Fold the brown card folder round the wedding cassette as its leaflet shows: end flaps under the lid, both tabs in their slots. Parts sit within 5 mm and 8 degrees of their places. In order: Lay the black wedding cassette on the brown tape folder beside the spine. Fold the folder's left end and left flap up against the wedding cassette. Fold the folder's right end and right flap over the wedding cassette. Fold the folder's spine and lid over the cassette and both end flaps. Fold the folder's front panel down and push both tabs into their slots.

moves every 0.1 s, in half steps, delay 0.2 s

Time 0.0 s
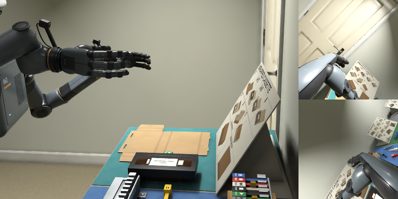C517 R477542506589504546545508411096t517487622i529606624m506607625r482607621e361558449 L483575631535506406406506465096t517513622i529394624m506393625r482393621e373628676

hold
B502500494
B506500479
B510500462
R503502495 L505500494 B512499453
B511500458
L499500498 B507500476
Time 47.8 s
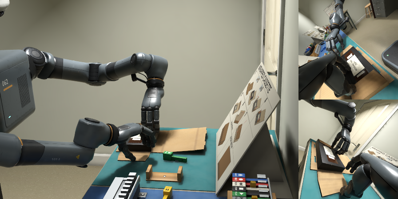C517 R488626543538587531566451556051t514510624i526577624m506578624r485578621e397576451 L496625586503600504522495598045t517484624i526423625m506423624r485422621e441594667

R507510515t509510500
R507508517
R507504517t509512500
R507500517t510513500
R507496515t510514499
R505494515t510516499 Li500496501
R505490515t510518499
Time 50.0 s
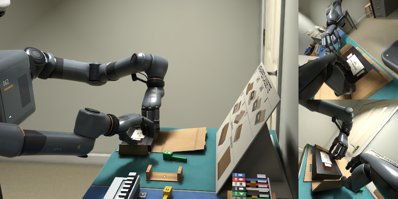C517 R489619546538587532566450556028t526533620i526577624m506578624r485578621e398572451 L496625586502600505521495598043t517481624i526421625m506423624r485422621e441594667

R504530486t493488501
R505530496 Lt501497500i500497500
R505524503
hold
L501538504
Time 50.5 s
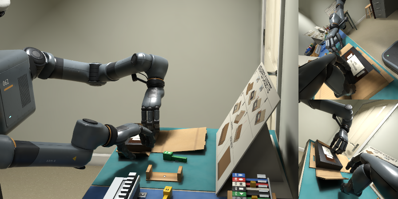C517 R487625540538586532566450556043t518518623i526577624m506578624r485578621e393577450 L496625586502600504522496598044t517483623i526423625m506423624r485422621e441594667

hold
Lt501497501
Li500496501
R507504502
R509504502
hold
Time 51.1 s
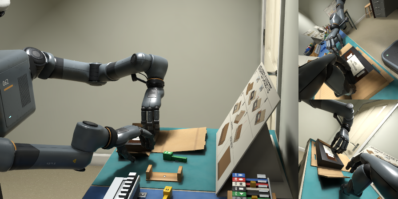C517 R487627540539586532566450556045t517516623i526577624m506578624r485578621e393578450 L496625586503600505522495597044t517484624i526423624m506423624r485422621e441594667

R508504500
Lt500498500
Li500495501
R506504505
R509506516 L504538505
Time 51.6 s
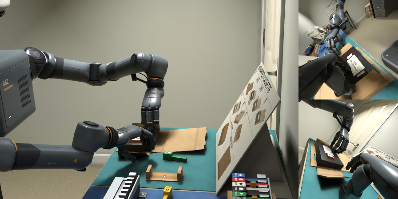C517 R488627540539586532566450556045t517516623i526577624m506578624r485578621e393578450 L496625586503600505522495597044t517484624i526423624m506423624r485422621e441594667

R510506526e523496508
R511504528 Lt500499500
R512500526
R510494518
R508488512
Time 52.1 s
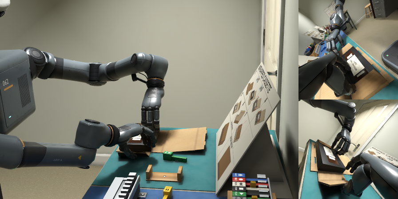C517 R489627545539586532566450556045t517516623i526577624m506578624r485578621e397578451 L496625586502600504522495598044t517483624i526423625m506423624r485422621e441594667

R508486512
R508484514
R507484517 Lt500499500i501494501
R506482519500498500500t501503500 Lt500499500
R507484523500496500500 Lt500500501
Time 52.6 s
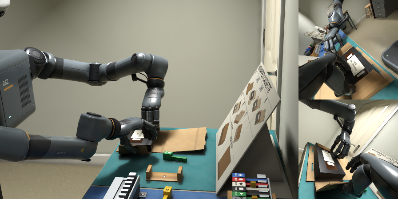C517 R489623549539586532566450556048t516514623i526577624m506578624r485578621e401575453 L496625586502600504522495598044t517484624i526423625m506423624r485422621e441594667

R508486527501496502500t502504500 Lt500500501
R509488529501496502500 Lt500500501
R509492529t503505500 Lt500501500
R509496529500496500500
R509500531t503505500 L502534506497500503500i501493500
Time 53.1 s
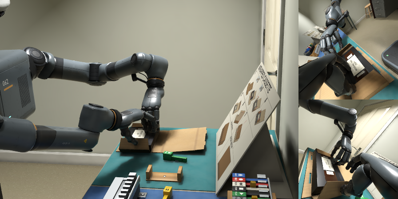C517 R490618555538586533564450557048t515514623i526577624m506578624r485578621e405571455 L496625586502600504522495597044t517484624i526423625m506423624r485422621e441594667

R508504527501498502500t503504500 L503526510489500505500
R507506525501498502500 L505518511481498506500
R506508521500496500500 L506514513477492507500i500501500
R506510519500496500500 L508512512475482506500t499501500i500505500
R507514515t501500500 L510512512472470504500
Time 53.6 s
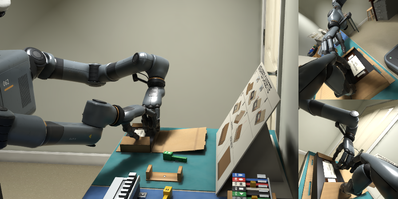C517 R490617562536587535563450559043t518518624i526577624m506578624r485578621e410570458 L496624586500600496520504598047t517483623i527417625m506423624r485422621e440595668

R505516509500498500500 L510512512472462504500
R504518505t500499500 L510512512473460502500t499503501i500502500
R502516501t500498500 L509512510477466499500t499505501e452518535
R502512501 L506514507485480500500
Rt499495501 Lt499506501
